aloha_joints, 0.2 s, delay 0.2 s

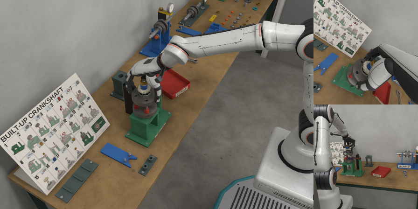R joints -11 14 99 -24 36 13, 710 113 240, 0 0 -100, 100 -2 0, 98, tips 22 7 177, 34 126 178, 8 126 178, -14 60 79, -31 60 72. Torso joints 485. Base. Camera 234 864 1111, 33 -60 -73, -87 -49 0
[-0.190, 0.249, 1.726, -0.412, 0.621, 0.220, 0.72, 0.022, 0.007, 0.177, 0.034, 0.126, 0.178, 0.008, 0.126, 0.178, -0.014, 0.060, 0.079, -0.031, 0.060, 0.072, 0.485, 0.000, 0.000, 0.000]

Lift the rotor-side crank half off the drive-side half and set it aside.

[-0.193, 0.226, 1.687, -0.410, 0.690, 0.179, 0.61, 0.024, 0.053, 0.171, 0.032, 0.103, 0.177, 0.008, 0.102, 0.174, -0.015, 0.060, 0.079, -0.031, 0.060, 0.072, 0.486, 0.000, 0.000, 0.000]
